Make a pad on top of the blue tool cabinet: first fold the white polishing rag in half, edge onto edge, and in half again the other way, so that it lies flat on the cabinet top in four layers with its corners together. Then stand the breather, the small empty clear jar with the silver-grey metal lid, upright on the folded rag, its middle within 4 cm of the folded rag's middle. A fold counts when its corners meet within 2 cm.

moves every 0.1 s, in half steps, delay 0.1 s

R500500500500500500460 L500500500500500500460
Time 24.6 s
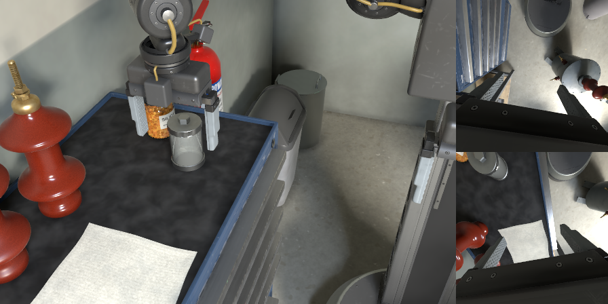C538 R478614398500600500593500464110e484525457 L572609352500600500593500464110e633512362

R499500499500490500460 L488506508508482503460
R496504496500476500460 L472514520521456511460
R492506491500468500460 L460518527529438514460
R490506490500464500460 L454520527533432515460
R492504491500464500471 L452520528533430515472
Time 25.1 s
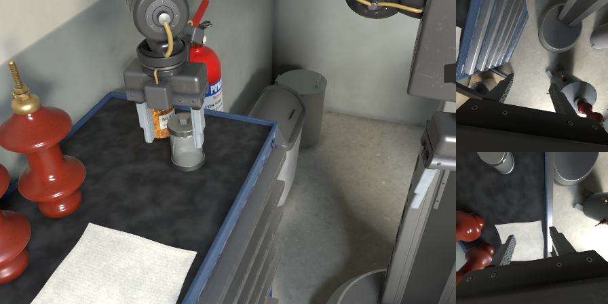C538 R477615397500600500598500481062e485524456 L566612356491599514599509496066e634518354

R493504493500464500500 L452518531532430517500
R492504494500464500500 L452518531532430517500
R492504494500464500500 L452518528533432515500
R492506494500462500500 L451518527538432514500
R492506491500464500500 L451518527541434511500
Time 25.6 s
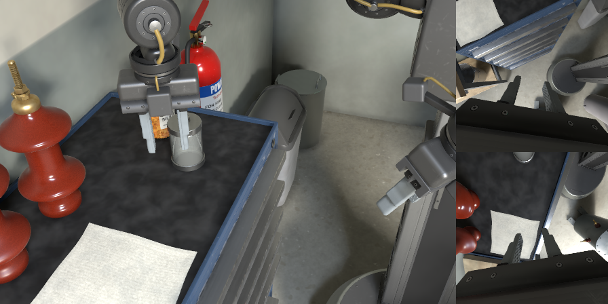C538 R475616395500600500599500514040e485524453 L553617363464589528580513558045e639535337

R492506491499464501500 L451518527544436508500
R490504493499464501500 L450518528548438507500
R492504494500464500500 L451516530552442506500
R492504494500464500500 L452516528555444506500
R492504491500464500500 L452516525556448505500
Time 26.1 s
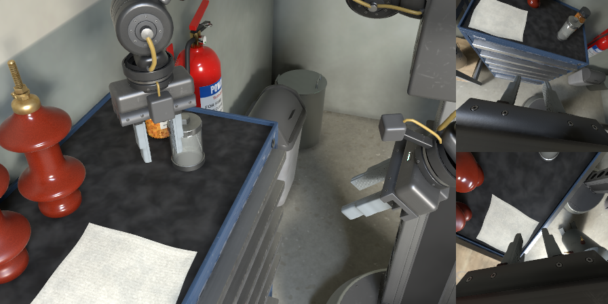C538 R472618393500600500589500545040e485523450 L540621371441572536536484592045e640557328

R492506491500464500500 L452516528561452503500
R492506491500464500500 L452514528564456503500
R492506494500464500500 L452514528566460504500
R492504494500464500500 L454514527569464504500e502612514
R492504494499464501500 L455514525569464504500
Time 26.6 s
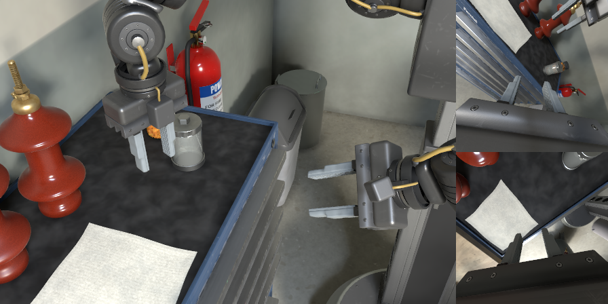C538 R470619391501600500570499572040e486523447 L527625378423548543501435576045e640584327

R492504494499464501500 L457512524568464505500
R493504493500464500500 L455512523568466505500
R493506493500464500500 L457512521568466505500
R490506493500464500500 L458514520568466505500
R492504494500472500500 L470512515551474504500
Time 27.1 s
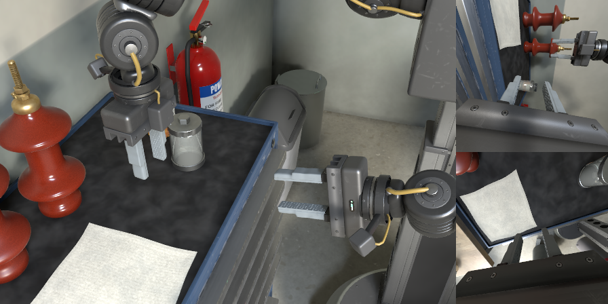C538 R468621389500600500543500590040e487522444 L516629383409519537488403522045e639614337

hold
L497500500506496500500
hold
hold
hold
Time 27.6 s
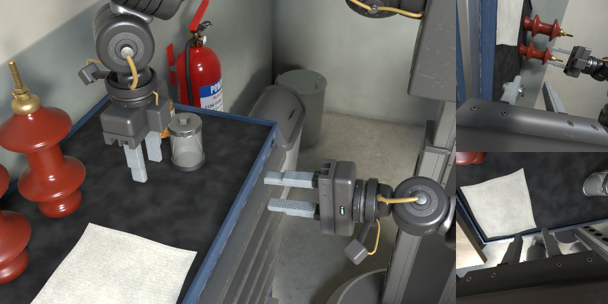C538 R467621389500600500535500594040e487522442 L513630385406512532488401503045e639625345

hold
R501504501 L501502501
R501514501e500514500 L501514501e500512500
R501528499e500530500 L500528500e499528499
R500540500e500542500 L500542500e500542500
R499550499e497548500 L499550499e501548501
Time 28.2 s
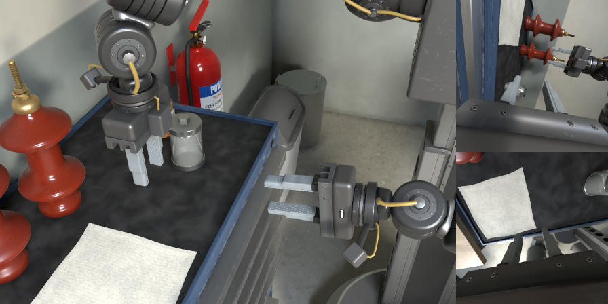C538 R467624389500600500535500594040e487525442 L513633385406512532488401504045e639627345

R500554500e496550498 L500554500e503550503
R500550500e499546499 L501550501e501546501
R501542501e500542500 L501544501e500542500
R503540500e500542500 L501540499e501542499
R501540499e500542500 L501540499e500542500
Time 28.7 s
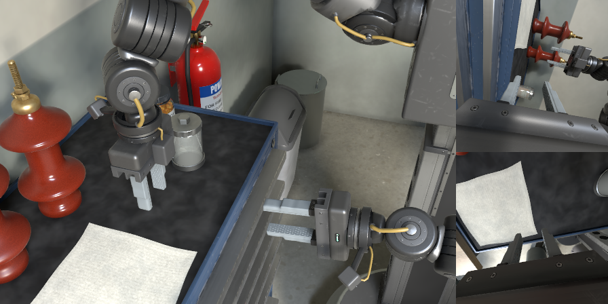C538 R467637389500600500535500594040e486537442 L513646385406512532488401504045e639639345

R500540500e500542500 L500540500e500542500
R500542500e500542500 L500542500e500542500
R501542501e500542500 L501542501e500542500
R501540501e500540500 L501540501e501540499
R500538500e500540500 L500540500e500540500
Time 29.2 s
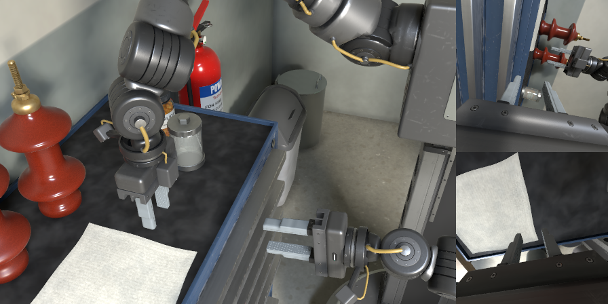C538 R467648389500600500535500594040e486548442 L513657385406512532488401504045e639650345

R500532500e503536500 L501532499e500538497
R501520499e506528503 L500520500e499528496
R501508499
hold
hold
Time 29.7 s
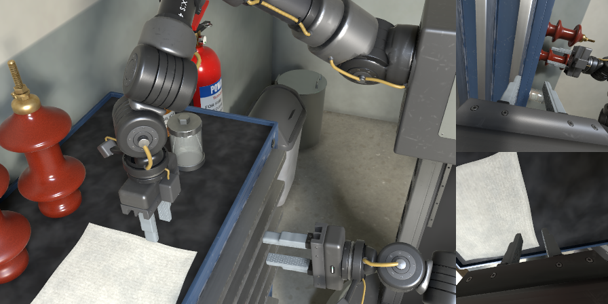C538 R467655389500600500535500594040e487556442 L513664385406513532488401504045e639658344

hold
hold
R506524497
R513546493
R513552493
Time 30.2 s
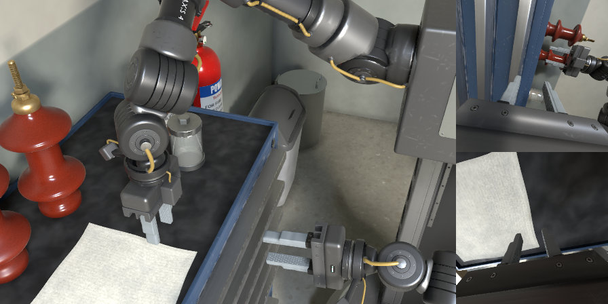C538 R468657388500600500535500594040e487557442 L513663385406512532488401504045e639658344

R507542496
R504530499
R503522500
R500512500
R500510500501500501500
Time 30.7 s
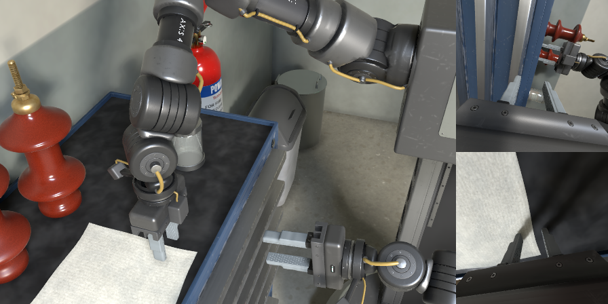C538 R469666388500600500535500594040e484562439 L513663385406512532488401504045e639658344

hold
hold
R500508503501500499460 L499502499
hold
hold
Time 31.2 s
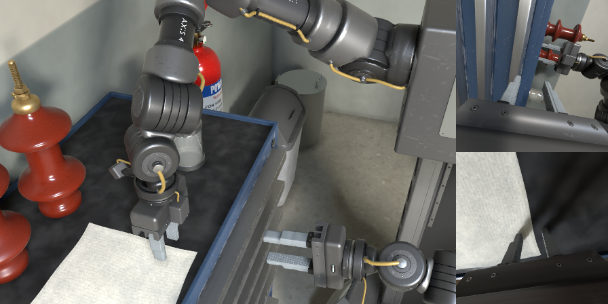C538 R469666387499600499535501594032e484562439 L513663385406512532488401504045e639658344

R500506503
hold
hold
L500500500
R500504503
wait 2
R504486510501502499500
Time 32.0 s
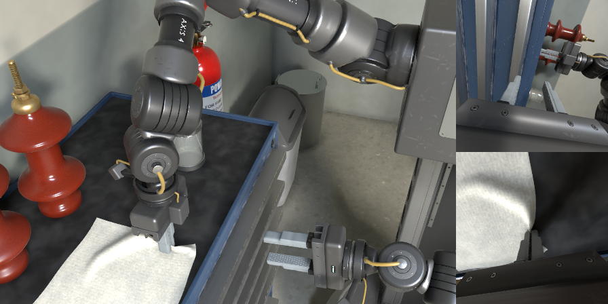C538 R469666387499600500535500594002e484562439 L513663385406512532488401504045e639658344

R509468516500504500500
R519458518500506500500
R526462516500508500500
R536474512500510500500
R544488508500512500500
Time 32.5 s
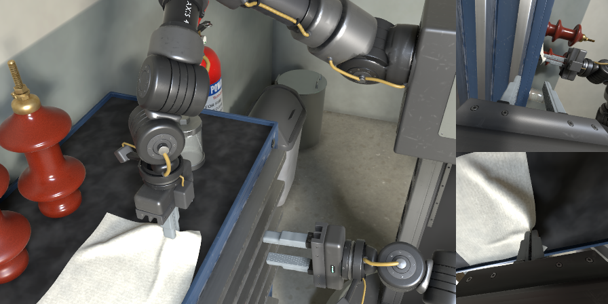C538 R473659391500600500539500592002e486557444 L513663385406512532488401504045e639658344

R545500507501514499500
R542506507501514499500
R535514508500512500500
R527520508500512500500
R522524509500510500500
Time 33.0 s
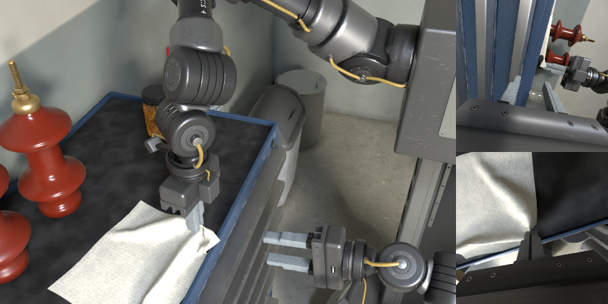C538 R483658393499600500549500587002e486556446 L513664385406512532488401504045e639658344

R518524508500510500500
R511514506
hold
R501500501
hold
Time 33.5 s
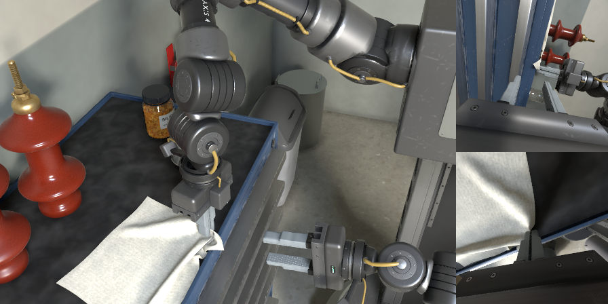C538 R487663394499600500554500584002e485558446 L513664385406512532488401504045e639658344

hold
L500500500e499494496
Le498482489
Le495472483
L489500500e486472491
L467498500e470478509
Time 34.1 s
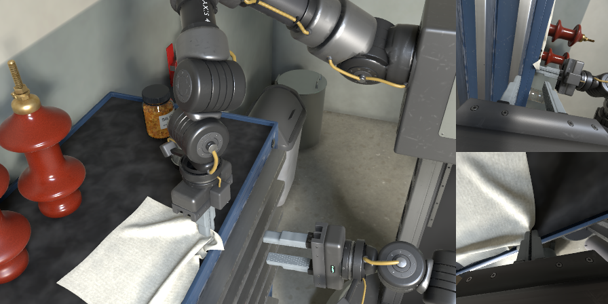C538 R487663394499600500554500584002e485558446 L513664385406512532488401504045e638655342

L449498501e457482524
L442498500499500501500
L445498500
L455498504
L466498507
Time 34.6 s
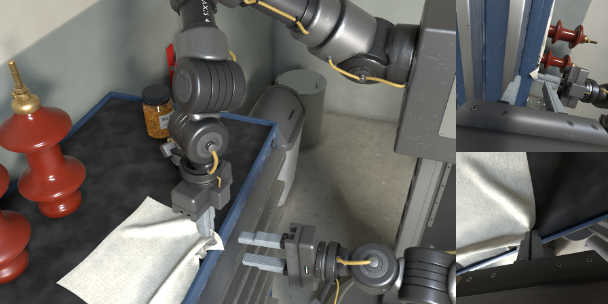C538 R487663394499600500554500584002e485558446 L501663385406512532489401504045e628650348

L474498508
L477498508
L477498508
L483498508
L491500505
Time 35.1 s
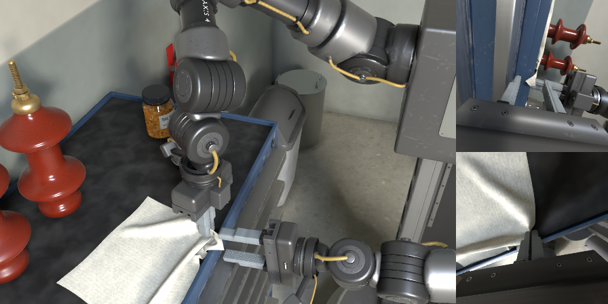C538 R487663394499600500554500584002e485558446 L493663387406512532489401504045e621648354

L499500501
hold
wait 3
L500500500500500500460
L500498500500500500460
L500498500500500500460
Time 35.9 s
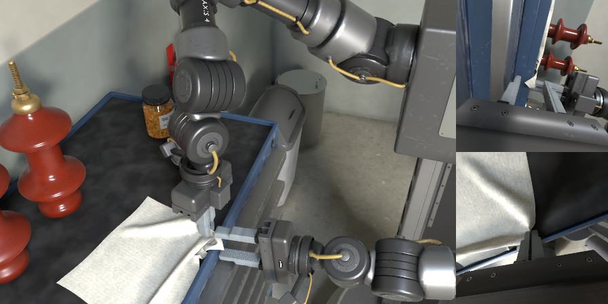C538 R487663394499600500554500584002e485558446 L492663387406512532489401504045e620648355

L500498500500500500460
L500500500500500500471
hold
hold
hold
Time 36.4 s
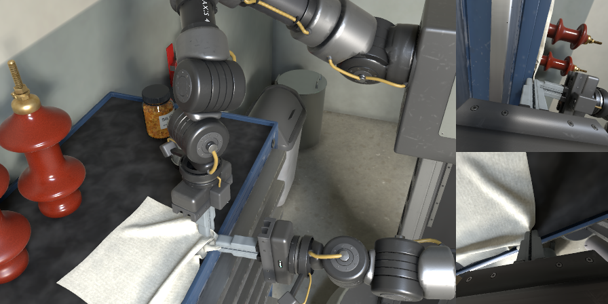C538 R487663394499600500554500584002e485558446 L492663387406512532489401504002e620647355

hold
L501498499
hold
hold
L501498501
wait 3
R503500503500500500538
R504500507
R508500512
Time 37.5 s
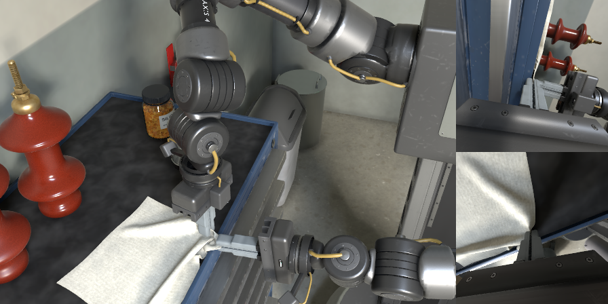C538 R487663394500600500554500584002e485558446 L492662387406512532489401504002e620647355

R511498514
R508498512
R504494507
R497474508500498500500
R490452512500490500500
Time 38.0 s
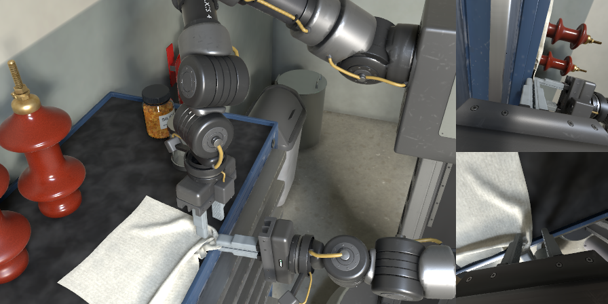C538 R489663397499600500554500584040e485558449 L492662387406512532489401504002e620647355

R475444520498470504500
R464448529498450507500
R459458530500440508500
R458468528498438510500
R457476527498438510500
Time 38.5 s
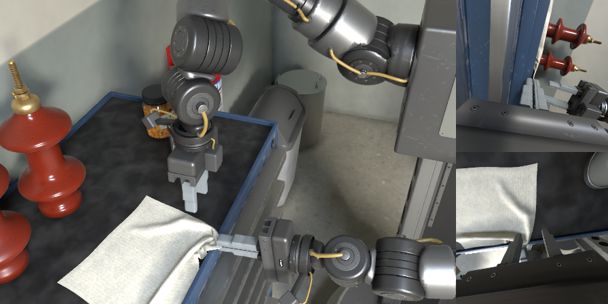C538 R482650403496600498526503597040e488553460 L492662387406512532489401504002e620647355

R458480528498436510500
R458488528498436510500
R458496528498436510500
R458506528498436510500
R460512527498436510500
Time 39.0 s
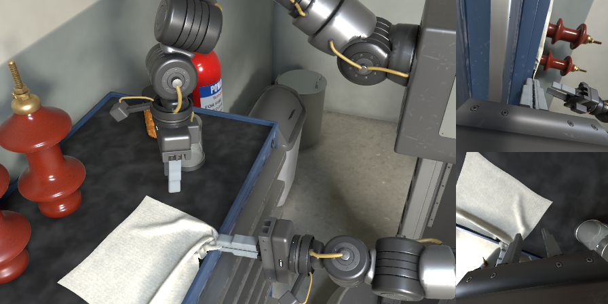C538 R471646410490599492470505595040e489554473 L492662387406512532489401504002e620647355

R460518527498436510500
R460522527498438510500
R461524526498440510500
R465522524500444508500
R480514514500464506500
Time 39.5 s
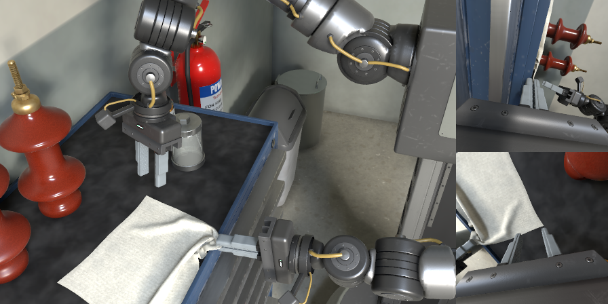C538 R460651417489598484424502564040e487561483 L492662387406512532489401504002e620647355

hold
R500498500
hold
hold
hold
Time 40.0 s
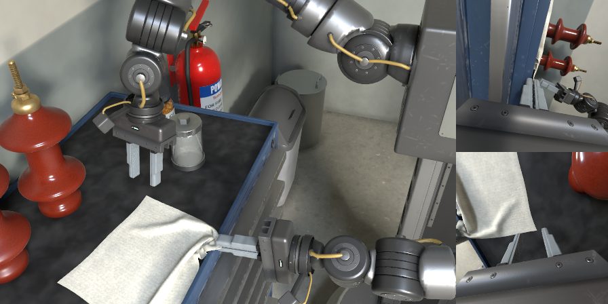C538 R457653419489598482414500551040e487563485 L492662387406512532489401504002e620647355

R493524493
R489546486500502500500
R486554485
R490548490500502500500 L499500499
R496534496
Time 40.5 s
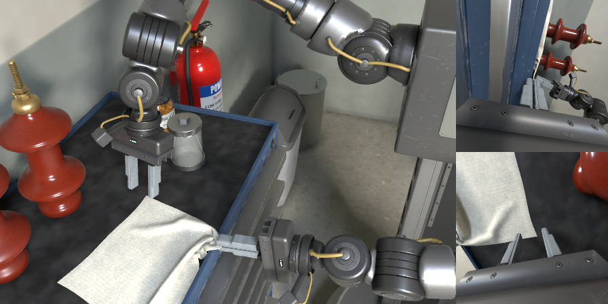C538 R455660417489598482415500552040e484568482 L492662387406512532489401504002e620647355

R500522500
R501512499
hold
R500506500
hold
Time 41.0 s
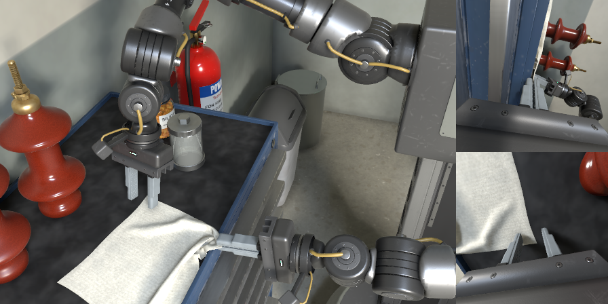C538 R455665416489598482415500553040e482571481 L492662387406512532489401504002e620647355

hold
R504506499501500501460
R507506496
R509506495
R507506496
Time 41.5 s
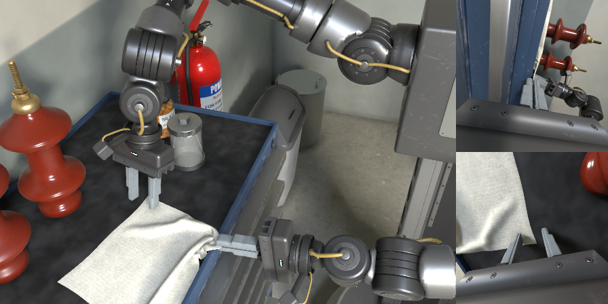C538 R455665416489598482415500553035e482571481 L492662387406512532489401504002e620647355

hold
hold
R500504503
R500502503
hold
hold
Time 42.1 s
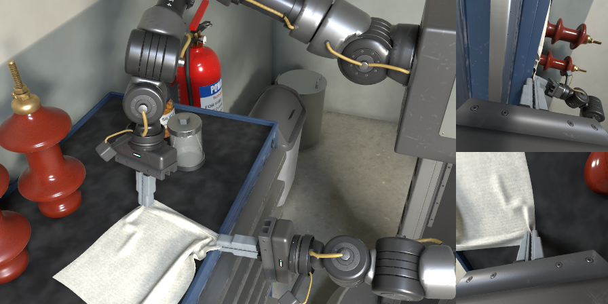C538 R456665415489598482415500553002e482571481 L492662387406512532489401504002e620647355

R500472503 L503468503
R501442504 L504436507
R503418503 L507416510
R505412506 L509412513
R504410507 L511410517
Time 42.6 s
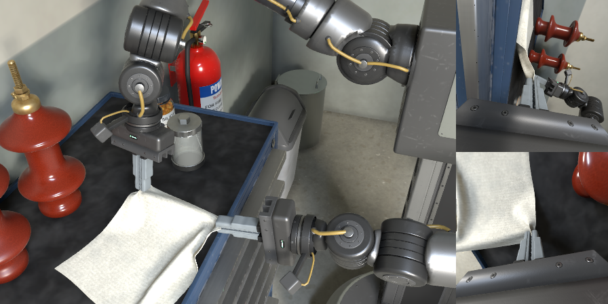C538 R456653416489598482415500553002e485565482 L493649389406512532489401504002e620643352

R503410509500498503500 L511408523
R502408511501494504500 L513406532e493448484
R504404516501490507500 L517406539e491444487
R505400517501488510500 L521406546
R506398519502486511500 L522408550
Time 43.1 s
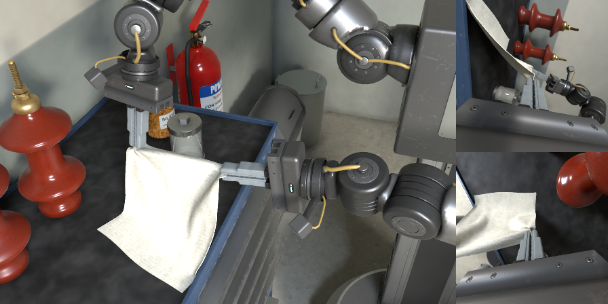C538 R457629419486597482413496548002e496551485 L496626396406512532488401504002e618630347

R506398521504484513500 L524408552
R505404520502484514500e543466517 L524414549e489424500
R504416519502488511500 L520424544e493406493
R502436514501490507500e521484505 L514440536e497408497
R501464507501494504500e521486502 L508466520e500444500
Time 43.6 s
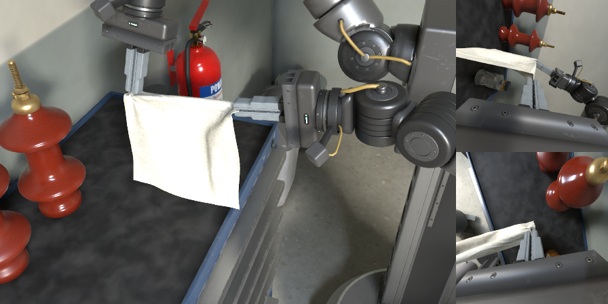C538 R459605424477596482408485537002e508540490 L502604409406512532489401504002e615612347

L503488506e503482500
R500500500 Le500500500
hold
hold
hold
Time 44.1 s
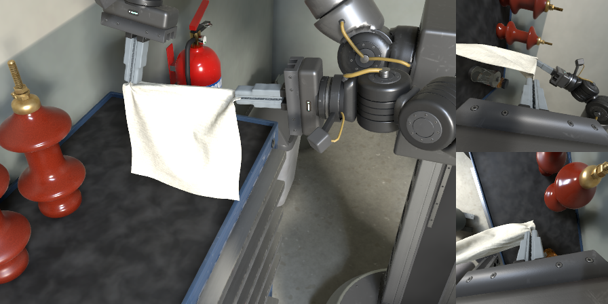C538 R459602424477595481408484535002e511539490 L502601410406512532489401504002e615606347

hold
hold
L501500499
hold
hold
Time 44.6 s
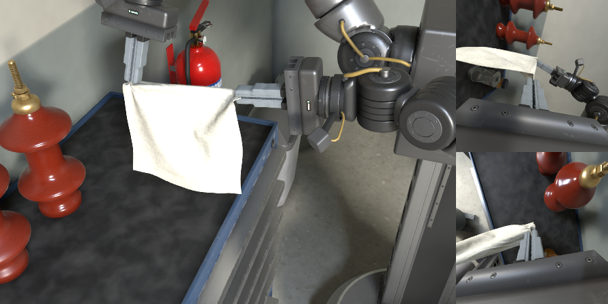C538 R459602424477595481408484535002e511539490 L502601410406512532489401504002e615605347

hold
hold
hold
hold
hold
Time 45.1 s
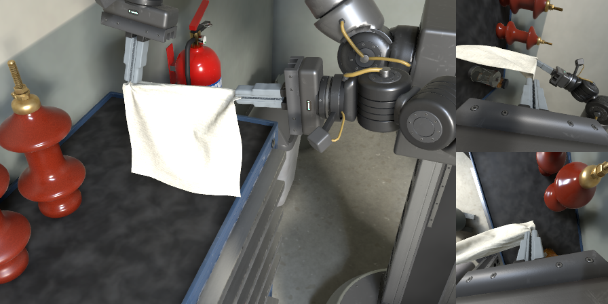C538 R459602424477595481408484535002e511539490 L502601410406512532489401504002e615606347

hold
hold
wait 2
R496522490 L497522491
R492546480 L492546480
R488558470 L488558470
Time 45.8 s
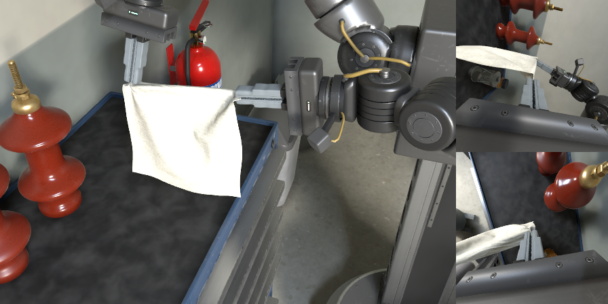C538 R459603424477595481408484535002e510539489 L502603410406512532489401504002e615606347

R486556464 L486556464
R484550457 L486550456
R483544450 L483544447
R481542444 L482544443e512522492
R478544441 L479546443e507520496
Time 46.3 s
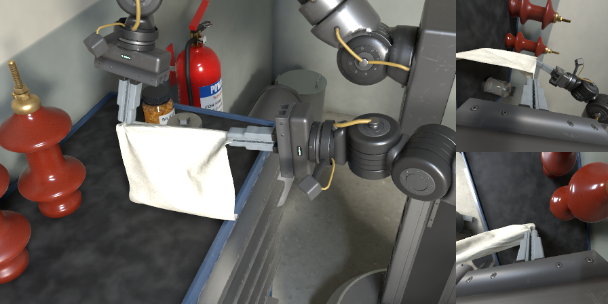C538 R455617414477596482408484535002e501544482 L498616400406512532489401504002e618616345

R478550441 L478550441e504522499
R476552443 L478552441
R476550440 L478550438
R479548440 L479548440
R481550444 L481552444
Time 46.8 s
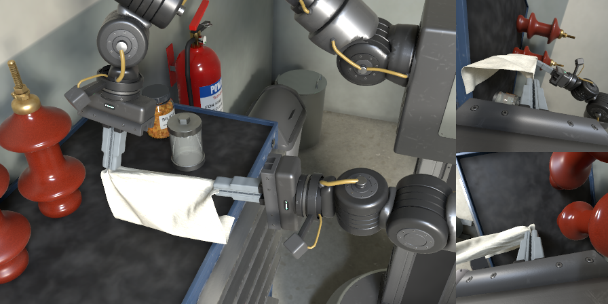C538 R449630399477596482408484535002e492549466 L492629385406512532489401504002e619622345

R483552456 L484554457
R496550490497500497500 L496550490
R508544523497500494500 L509546524500500500500
R518534546499500493500 L518534546
R518528549500500494500 L520526547
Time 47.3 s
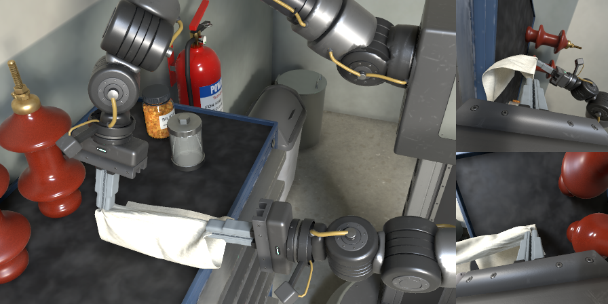C538 R446643392479596481408487536002e487555459 L490643378406512532489401504002e618630347

R513516529 L515518527
L505506509
R500500500
R500500500
hold
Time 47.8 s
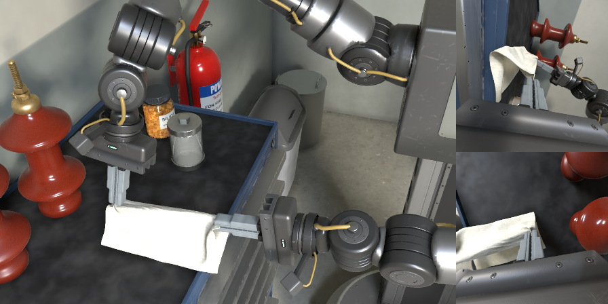C538 R449647398481596481407489536002e485558465 L492646384406512532489401504002e619634348

L501498501
hold
hold
R500498500
hold
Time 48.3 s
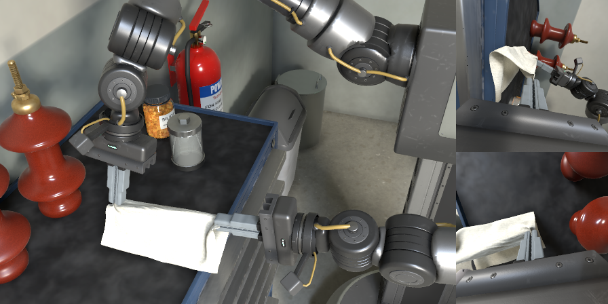C538 R449647399481596481407489536002e485558465 L492646384406512532489401504002e619634348

R501498501
hold
hold
R505516514500498494500 L507510516500498500500
R510530529500496492500 L512520533500496500500
